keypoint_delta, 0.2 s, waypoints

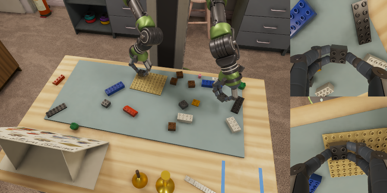R -69 770 743, 3 100 -1, 94 -3 -33, 25, tips 0 -20 144, 12 21 147, -12 21 147. L 290 744 550, 0 100 0, 57 0 -82, 25, tips 0 21 144, 12 -21 146, -12 -21 146. Base. Camera 816, -5 80 60, 100 6 0

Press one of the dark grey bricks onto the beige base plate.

R499506501517499493489499503t500530486i500473488m500473488 L500500500491500512508500488t500471486i500528487m500528487 B500500500
